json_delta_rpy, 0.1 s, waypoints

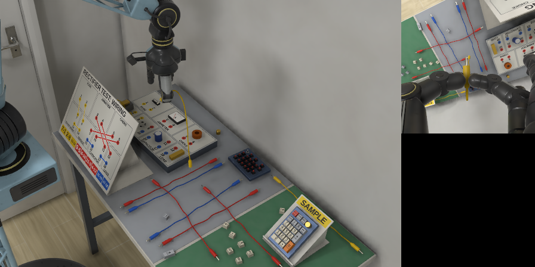R 519 -189 434, -1 0 -100, 48 88 0, 3, tips 0 -16 158, 30 94 177, 0 11 161, -30 94 176. Base. Camera -204 -1207 1358, 49 58 -65, 76 -64 1

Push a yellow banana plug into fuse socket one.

{"arm": {"position": {"x": 0.0, "y": 0.1, "z": 0.1}, "rotation": {"roll": 0.2, "pitch": 0.2, "yaw": 0.2}, "grip": 0.01, "thumb": {"thumb_x": 0.0, "thumb_y": 9.0, "thumb_z": -5.9}, "index": {"index_x": 0.0, "index_y": -0.6, "index_z": 0.1}, "middle": {"middle_x": 0.0, "middle_y": -14.0, "middle_z": -8.2}, "ring": {"ring_x": 0.0, "ring_y": -0.4, "ring_z": 0.0}}}
